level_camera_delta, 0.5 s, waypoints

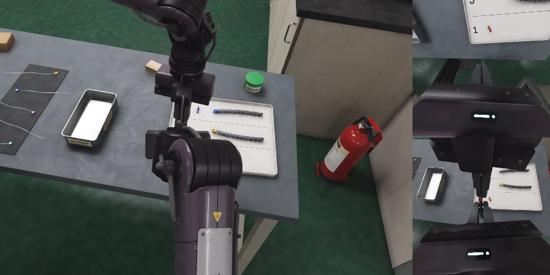R -16 520 389, -2 73 69, 100 0 3, 9. L -13 519 428, -6 97 -25, 97 0 -23, 2. Camera 688, 6 80 60, 100 -8 0

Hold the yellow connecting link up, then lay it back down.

R500498501489500499491 L500500500500500500498
